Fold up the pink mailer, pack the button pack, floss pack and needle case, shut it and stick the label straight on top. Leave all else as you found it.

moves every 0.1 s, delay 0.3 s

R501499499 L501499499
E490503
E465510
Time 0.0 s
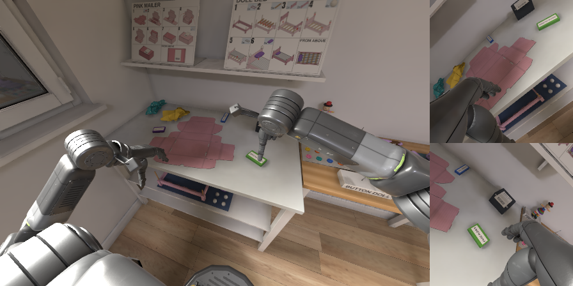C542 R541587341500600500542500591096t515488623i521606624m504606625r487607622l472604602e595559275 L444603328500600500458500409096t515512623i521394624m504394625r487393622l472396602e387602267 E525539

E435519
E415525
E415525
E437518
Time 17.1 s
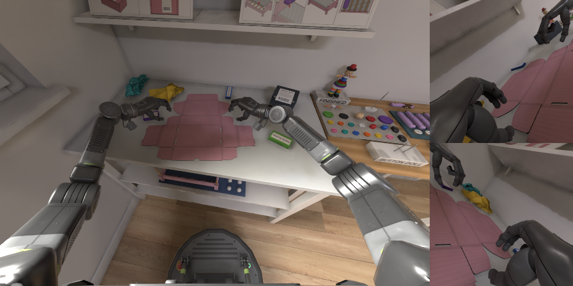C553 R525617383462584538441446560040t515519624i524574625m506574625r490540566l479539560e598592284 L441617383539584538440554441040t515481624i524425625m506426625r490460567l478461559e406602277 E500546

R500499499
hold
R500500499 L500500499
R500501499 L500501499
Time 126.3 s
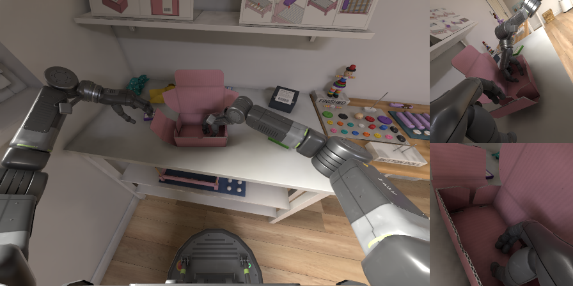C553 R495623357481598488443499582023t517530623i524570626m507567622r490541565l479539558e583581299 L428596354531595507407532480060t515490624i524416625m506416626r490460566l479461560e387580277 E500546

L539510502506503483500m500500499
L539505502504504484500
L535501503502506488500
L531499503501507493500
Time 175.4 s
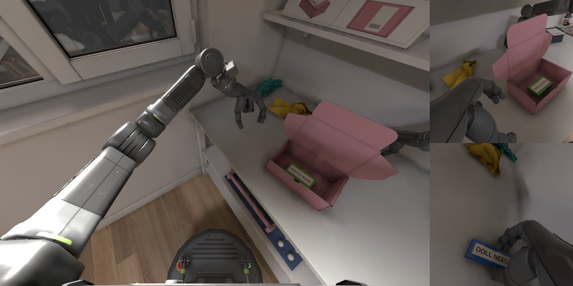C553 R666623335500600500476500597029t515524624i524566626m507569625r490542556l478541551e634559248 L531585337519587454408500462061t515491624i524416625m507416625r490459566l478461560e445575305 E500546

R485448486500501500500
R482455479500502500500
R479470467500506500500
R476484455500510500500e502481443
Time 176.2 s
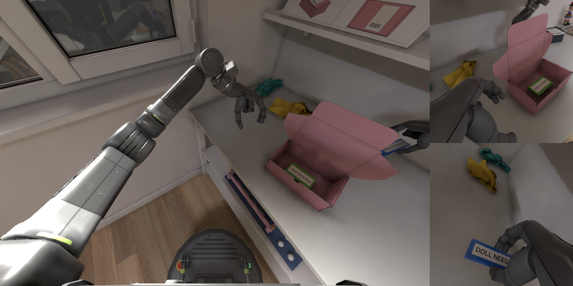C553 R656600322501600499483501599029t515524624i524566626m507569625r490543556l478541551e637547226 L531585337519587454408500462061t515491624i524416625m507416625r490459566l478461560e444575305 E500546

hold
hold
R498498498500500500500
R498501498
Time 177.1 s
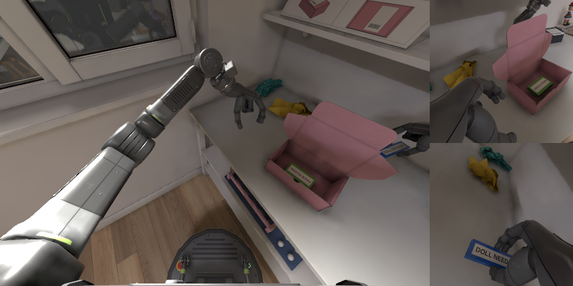C553 R656601321501600498483502599029t515524624i524566626m507569625r490543556l478541551e638547225 L531585337519587454408500462061t515491624i524416625m507416625r490459566l478461560e444575305 E500546

hold
R496514487500502500500
R494528474500504500500
R492523460501506500500
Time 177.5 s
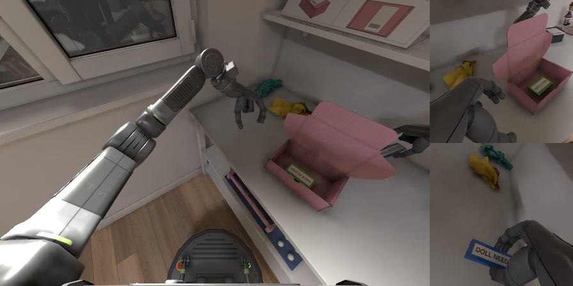C553 R656603322501600498483502599029t515524624i524566626m507569625r490543556l478541551e637547226 L531585338519587454408500462061t515491624i524416625m507416625r490459566l478461560e445575305 E500546

R491506452501507500500
R490497448501508500500
R489495448500508500500
R489492450500508500500
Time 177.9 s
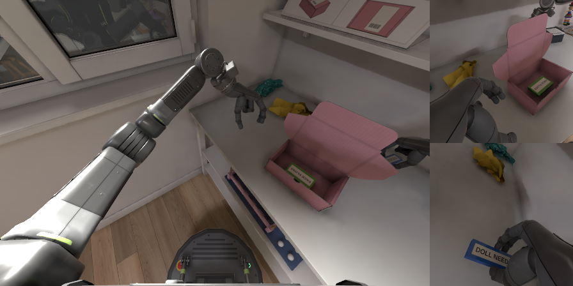C553 R654611313501600498488502599029t515524624i524566626m507569625r490543556l478541551e637543218 L531585337519587454408500462061t515491624i524416625m507416625r490459566l478461560e445575305 E500546

R488487452500508501500
R486481454501509501500
R485476456500509500500
R485467463500508500500
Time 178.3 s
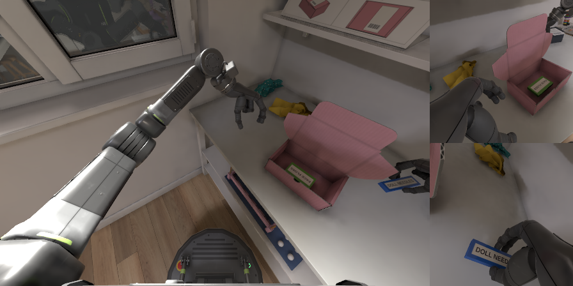C553 R650609290501600499501501600029t515524624i524566626m507569625r490543556l478541551e628530195 L531585338519587454408500462061t515491624i524416625m507416625r490459566l478461560e445575306 E500546

R487463473500506500500
R491474485
R496489495500501501500
hold
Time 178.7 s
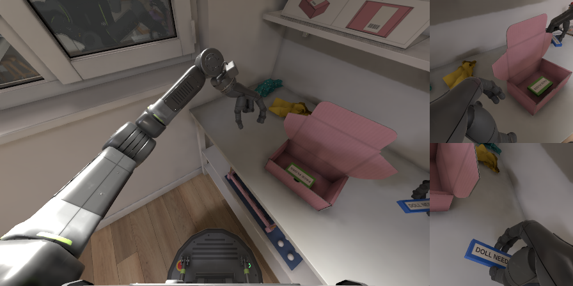C553 R645601274501600500512500599029t515524624i524566626m507569625r490543556l478541551e619521183 L531585338519587454408500462061t515491624i524416625m507416625r490459566l478461560e445575306 E500546

hold
hold
hold
hold
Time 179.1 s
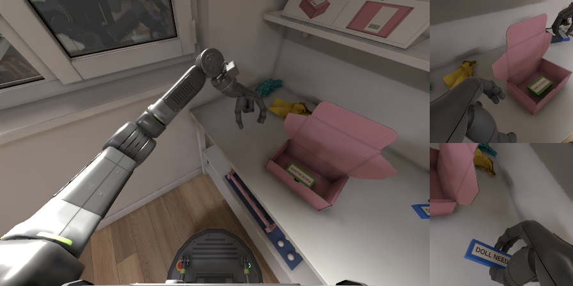C553 R643594270500600500515500599029t515524624i524566626m507569625r490543556l478541551e614519178 L531585338519587454408500462061t515491624i524416625m507416625r490459566l478461560e445575306 E500546

hold
hold
R499499501
R499499502 L498499500 B500500499
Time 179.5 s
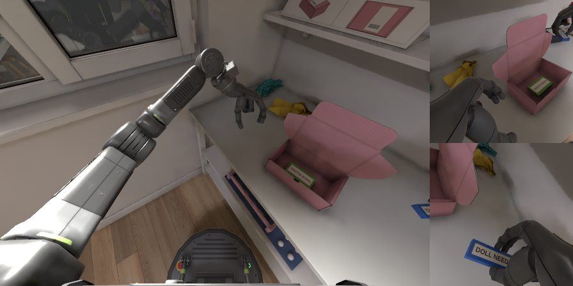C553 R643594271500600500515500599029t515524624i524566626m507569625r490543556l478541551e614519178 L531585338519587454408500462061t515491624i524416625m507416625r490459566l478461560e445575306 E500546

R499499503 L497499500 B500501498
R499499504 L496499501500499500500 B499501496
R498498505500499500500 L495499502 B499501495
R497498506500498500500 L495499502500499500500 B499501494
R497499507 L495499502500498500500 B500501494
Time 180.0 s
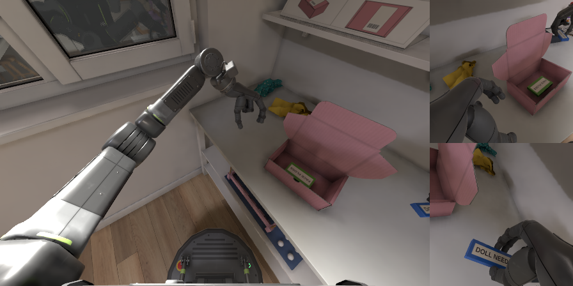C553 R643594272500600500515500599029t515524624i524566626m507569625r490543556l478541551e615519179 L531585338519587454408500461061t515491624i524416625m507416625r490459566l478461560e444575306 E500546

R497500509500498499500 L494500502 B499501492
R497499510500498499500 L493500503500498500500 B499501491
R497498511500498500500 L492499503500498500500 B499502490
R496498512500498500500 L491498503500498500500 B499502489
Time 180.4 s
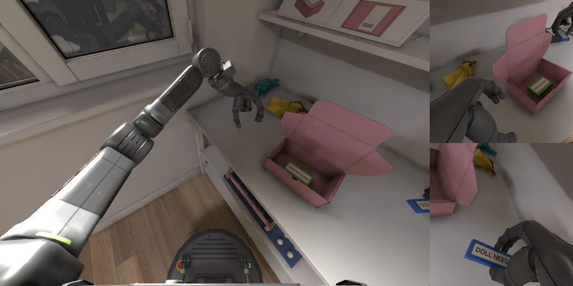C553 R642594274500600500513500599029t515524624i524566626m507569625r490543556l478541551e616519181 L529585339520587455409500459061t515491624i524416625m507416625r490459566l478461560e443575306 E500546

R496499514500498500500 L490500503500498500500 B498502488
R496499515500497500500 L490500503500497500500 B498502487
R495499515500497500500 L490499503500497500500 B499503486
R494498516500497500500 L488498504500497499500 B499503485
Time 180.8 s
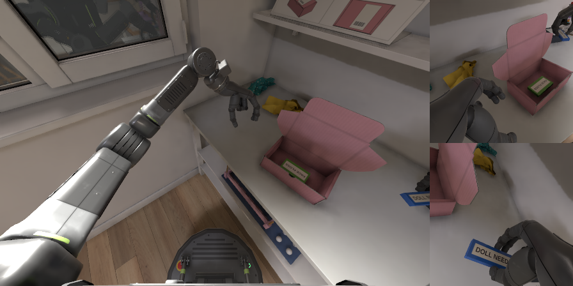C553 R641594279500600500510500600029t515524624i524566626m507569625r490543556l478541551e619519185 L526585340521587455410500457061t515491624i524416625m507416625r490459566l478461560e441575305 E500546

R494499517500497500500 L487499505500497499500 B498503484
R493499519500497500500 L487499505500497500500 B498503483
R494499519501497500500 L487499504500496500500 B498503482
R493499520501496500500 L485499504500496500500 B498503481
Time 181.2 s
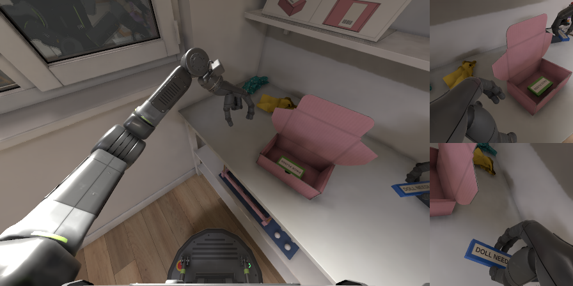C553 R640594286500600500506500600029t515524624i524566626m507569625r490543556l478541551e623520190 L522585342524587456412500453061t515491624i524416625m507416625r490459566l478461560e437576305 E500546

R492498521500496500500 L485500504500496500500 B497504481
R491498521500496499500 L485499504500496500500 B498504480
R490498522500496499500 L483499503500496500500 B498504479
R490499523500495500500 L483499504500496500500 B498504478
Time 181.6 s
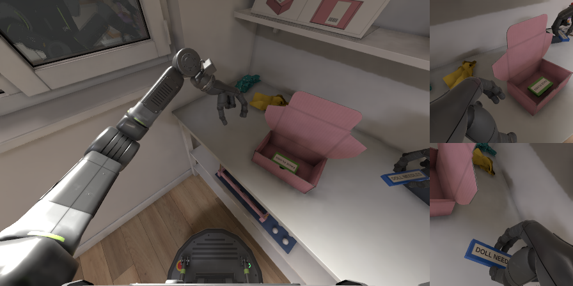C553 R637594294500600500500500600029t515524624i524566626m507569625r490543556l478541551e627522197 L517585344526587457414500448061t515491624i524416625m507416625r490459566l478461560e433577304 E500546

R490499523500495500500 L483499504500496500500 B497504478
R490498523501495500500 L483499503500495500500 B497504478
R488498523501496500500 L482499502500495500500 B497504477
R488499523500496500500 L481499503500495500500 B497504476
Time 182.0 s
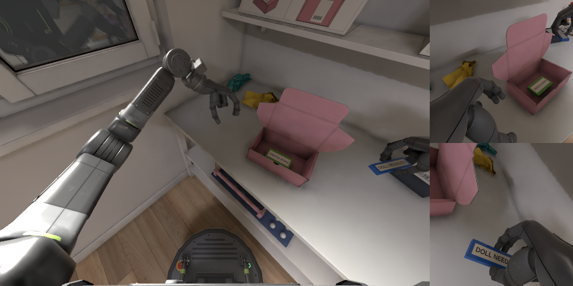C553 R634594303500600500494500600029t515524624i524566626m507569625r490543556l478541551e631525205 L511585346528587459418500443061t515491624i524416625m507416625r490459566l478461560e428578302 E500546

R487499524500495500500 L481499503500496500500 B497504476
R487499525500495500500 L481499502500495500500 B498504476
R486499524501495500500 L481499502500495500500 B498505476
R485498524501495500500 L481499502500495500500 B497505475
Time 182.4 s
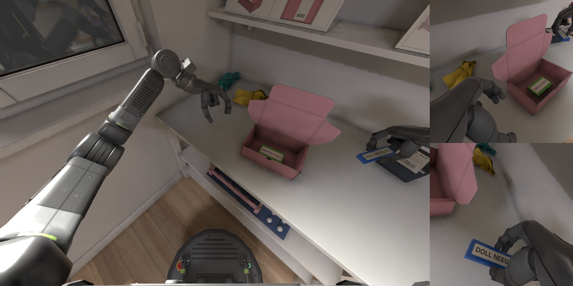C553 R629594313500600500487500599029t515524624i524566626m507569625r490543556l478541551e635531214 L503585347531587461422500437061t515491624i524416625m507416625r490459566l478461560e422579300 E500546

R484498524500495499500 L480499501500495500500 B497505475
R484498523500495499500 L480498500500495500500 B497504475
R484499524500495500500 L480499501500495500500 B497504474
R484499524501495500500 L480499500500495500500 B497504474
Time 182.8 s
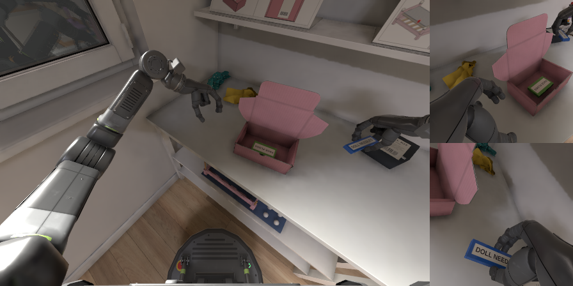C553 R624594324500600500480500598029t515524624i524566626m507569625r490543556l478541551e637539223 L496585348534587463427500432061t515491624i524416625m507416625r490459566l478461560e417580298 E500546

R483498523501495500500 L480499499500495500500e483499492 B497505475
R482498523500495500500 L479499499500495500500 B497505475
R481498523500495500500 L479499499500495500500 B497505474
R482498522500495500500 L480499499500495500500 B497505474
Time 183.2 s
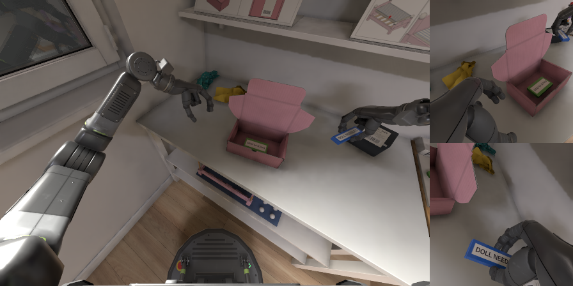C553 R617594334500600500473500596029t515524624i524566626m507569625r490543556l478541551e638550235 L488585349536587466432500427061t515491624i524416625m507416625r490459566l478461560e411581295 E500546

R482499521500495500500 L481499499500495500500 B497505475
R481499521501495499500 L481499498500495500500 B497504475
R481499520501495499500 L480499497500495500500 B498504476
R481498520500495500500 L481499497500495500500 B498504476
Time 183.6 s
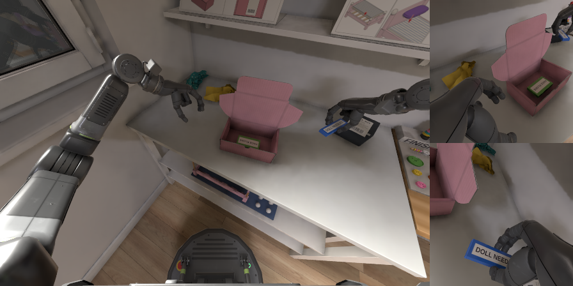C553 R610594344500600500466500594029t515524624i524566626m507569625r490543556l478541551e635560247 L480585349539587469438500422061t515491624i524416625m507416625r490459566l478461560e404581291 E500546

R481498519500495500500 L481499497500496500500 B497504476
R480499518500495500500 L481499497500496500500 B497504477
R481498517501495500500 L482498496500496499500 B497504478
R481498517500496500500 L483499496500495499500 B498504478
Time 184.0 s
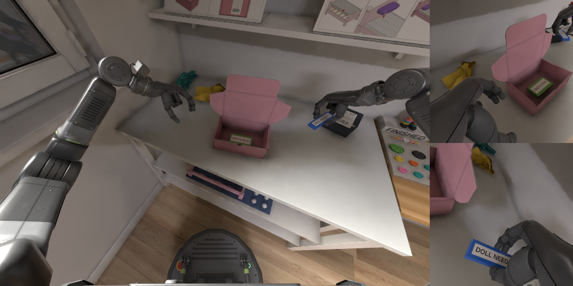C553 R603594353500600500459500591029t515524624i524566626m507569625r490543556l478541551e631566258 L473585349541587472443500418061t515491624i524416625m507416625r490459566l478461560e399581287 E500546

R481499516500496500500 L483500496500495500500 B498504478
R482499516501496499500 L484499496500496500500 B498504479
R482499515501496499500 L484499496500496500500 B497504480
R483497513500496500500 L485499496500496500500 B497504480
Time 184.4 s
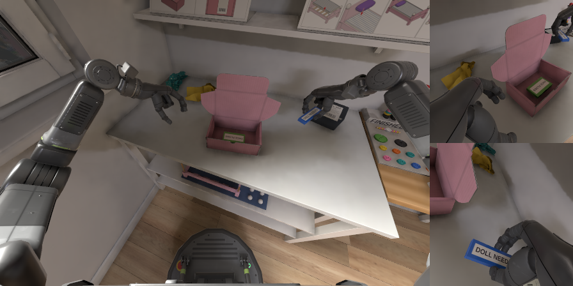C553 R595594360500600500453500588029t515524624i524566626m507569625r490543556l478541551e625568268 L466585348543587475449500414061t515491624i524416625m507416625r490459566l478461560e394582282 E500546

R483498512500496500500 L486499495500496500500 B498503481
R483498512500496500500 L487498496500497500500 B498503482
R484500512500497500500 L487499496500497500500 B498503483
R486499511500497500500 L488499496500497500500 B498503484
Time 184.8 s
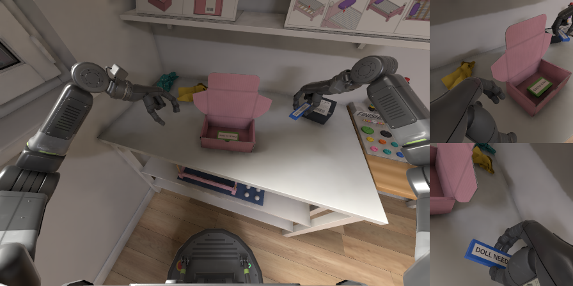C553 R588594367500600500448500585029t515524624i524566626m507569625r490543556l478541551e620569276 L460585346544587477454500411061t515491624i524416625m507416625r490459566l478461560e390582278 E500546

R486498509501497500500 L488499495500497500500 B499503484
R486498509501497500500 L489499496500497500500 B499503485
R487499508500497500500 L490499496500497500500 B498502487
R488499507500497500500 L491499496500497500500 B498502488
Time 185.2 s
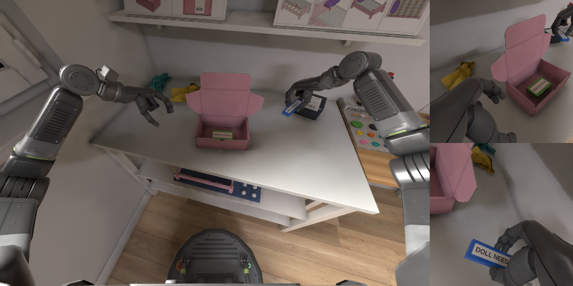C553 R581594372500600500443500582029t515524624i524566626m507569625r490543556l478541551e614570282 L454585345546587479459500409061t515491624i524416625m507416625r490459566l478461560e386581274 E500546

R490499506 L492498496 B499502488
R491498506500498500500 L493499497500498500500 B499502489
R491499506500498500500 L493500497500498500500 B499502491
R492499504 L494499497 B499502492
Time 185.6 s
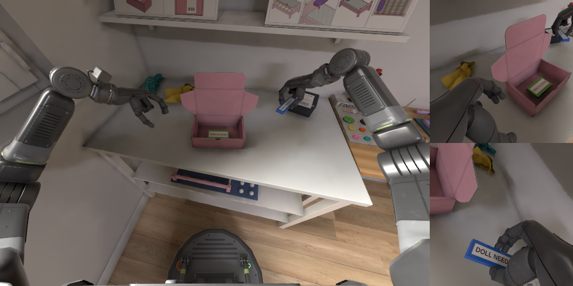C553 R577594375500600500440500580029t515524624i524566626m507569625r490543556l478541551e610569286 L450585344546587481462500407061t515491624i524416625m507416625r490459566l478461560e383581271 E500546

R493499503501499500500 L495498497500499500500 B499501493
R494498503 L496499497500499500500 B499501494
R496498502500499500500 L497499497 B499501495
R497499501 L498499498500499500500 B500501496
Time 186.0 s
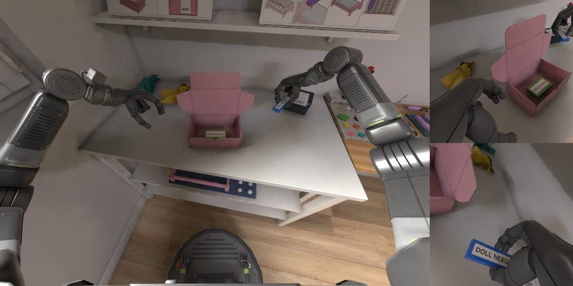C553 R573594378500600500439500579029t515524624i524566626m507569625r490543556l478541551e607569289 L448585343547587482465500407061t515491624i524416625m507416625r490459566l478461560e382580269 E500546

R497499500500499500500 B500500497
L499499499
hold
R500498499
